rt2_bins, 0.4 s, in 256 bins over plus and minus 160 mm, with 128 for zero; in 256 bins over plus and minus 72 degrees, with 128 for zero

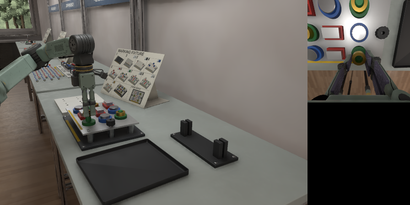R 564 -133 974, 0 0 -100, -18 -98 0, 36. Base. Camera 179 -1015 1305, 59 74 -31, 78 -63 0

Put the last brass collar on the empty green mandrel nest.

0 128 128 121 128 128 128 200 128 128 128
